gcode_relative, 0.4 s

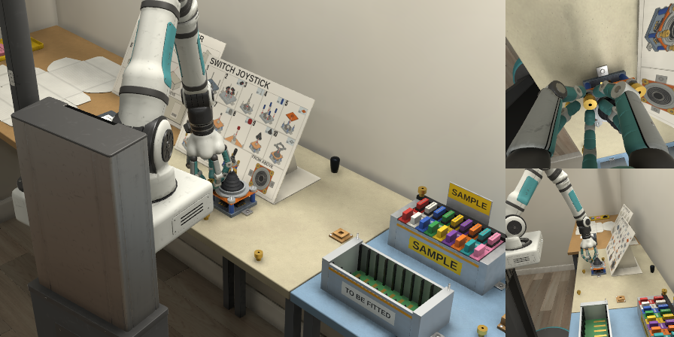R 450 137 876, 6 -9 -99, 20 -97 10, 30, tips 0 -23 147, 22 -8 146, 15 17 146, -14 19 147, -23 -7 147. Base. Camera -980 -1042 2034, 69 50 -52, 59 -81 0

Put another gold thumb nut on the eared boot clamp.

G91 G1 X-0.6 Y-1.1 Z14.8 A0.0 B0.0 C0.0 S39.7
M100 (thumb) 0.0 -3.4 0.8
M100 (index) 4.3 -1.0 0.0
M100 (middle) 1.9 6.6 0.9
M100 (ring) -2.1 2.8 -0.1
M100 (little) -2.3 -0.7 0.4
